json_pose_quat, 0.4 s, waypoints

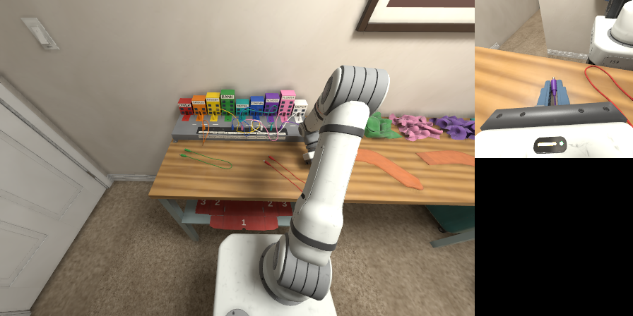R 381 -214 15, -79 -28 -54, -34 94 0, 11. Base. Camera 1 152 578, 65 1 -76, 2 -100 0
{"arm": {"position": [0.381, -0.214, 0.015], "rotation": [0.472, 0.148, -0.865, 0.083], "gripper": 0.011}, "base": [0.000, 0.000, 0.000]}

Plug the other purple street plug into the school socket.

{"arm": {"position": [0.388, -0.211, 0.030], "rotation": [0.470, 0.149, -0.866, 0.086], "gripper": 0.000}, "base": [0.000, 0.000, 0.001]}
